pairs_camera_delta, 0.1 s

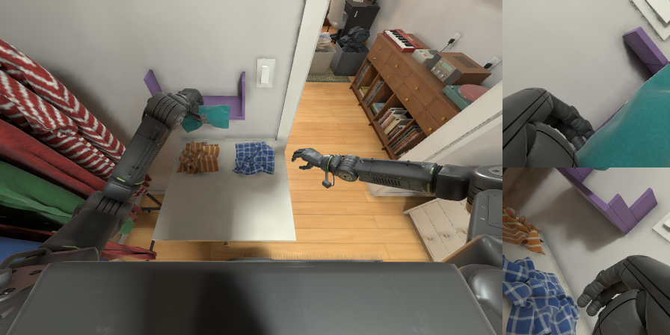R 195 -18 704, -32 25 91, -66 -75 -2, 30, tips 13 18 104, 17 60 105, 3 60 106, -10 61 102, -23 63 92. L -183 -209 593, 1 12 99, -7 99 -12, 43, tips 14 0 105, 18 -56 106, 3 -55 104, -11 -53 103, -23 -51 92. Base. Head 0 57. Camera 1567, 2 -54 -84

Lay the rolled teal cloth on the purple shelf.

R: position x=+0 y=+0 z=+0 rotation rx=-0.1 ry=-0.1 rz=+0.0 grip=+1 thumb thumb_x=+0 thumb_y=+0 thumb_z=+0 index index_x=+0 index_y=+0 index_z=+0 middle middle_x=+0 middle_y=+0 middle_z=+0 ring ring_x=+0 ring_y=+0 ring_z=+0 little little_x=+0 little_y=+0 little_z=+0 | L: position x=-14 y=-40 z=+19 rotation rx=+5.1 ry=-1.2 rz=-2.1 grip=-15 thumb thumb_x=-1 thumb_y=-18 thumb_z=+0 index index_x=-1 index_y=+12 index_z=-4 middle middle_x=+0 middle_y=+0 middle_z=+0 ring ring_x=+0 ring_y=+3 ring_z=-1 little little_x=+0 little_y=+0 little_z=+0 | base forward=+0 left=+0 turn_left=+0.0
